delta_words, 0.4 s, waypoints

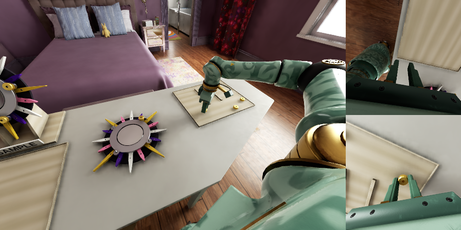R 163 430 459, 0 100 0, -49 1 -87, 25. L -383 306 -32, 1 100 -1, -37 1 93, 24. Base. Head -37 46. Camera 469, 0 72 69, 100 0 0

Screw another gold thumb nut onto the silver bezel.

R left 49 up 48 near 29 ccw 28 close 9 L right 0
